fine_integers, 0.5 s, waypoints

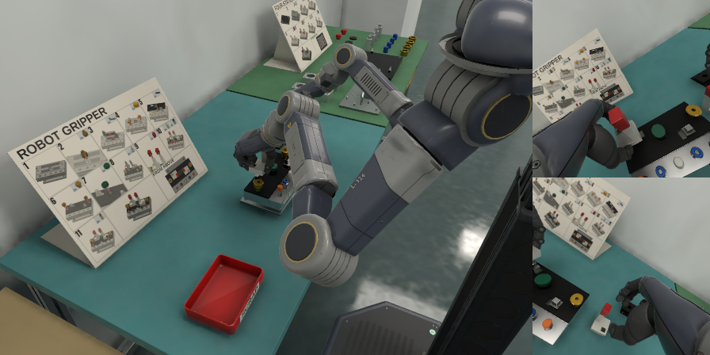R 479 -167 130, 2 16 -99, 100 3 3, 39, tips 15 20 125, 24 75 126, 6 74 125, -10 40 66, -22 39 60. L 484 62 132, 0 -15 -99, -100 1 -1, 32, tips 15 -22 124, 24 -69 126, 6 -70 125, -10 -43 56, -22 -42 50. Base. Camera 125 748 701, 35 -71 -62, -90 -44 1
47851,-16680,13026,-21122,-21885,-2020,3897,1511,2038,12489,2381,7452,12558,646,7417,12507,-959,4009,6595,-2158,3907,5974,48428,6155,13172,21389,-21549,1652,3242,1488,-2211,12422,2410,-6945,12552,598,-6962,12526,-1016,-4326,5582,-2189,-4198,5045,0,0,0

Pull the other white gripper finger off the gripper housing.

47558,-12532,13558,-17366,-25535,-1065,2310,1566,3256,12197,2330,6598,12418,644,6548,12355,-958,4009,6448,-2118,3908,5796,48101,16194,11030,21396,-21517,1621,1751,1707,-4636,11724,2265,-5689,12234,560,-5871,12116,-1045,-4278,5604,-2149,-4198,5039,-13,-13,0
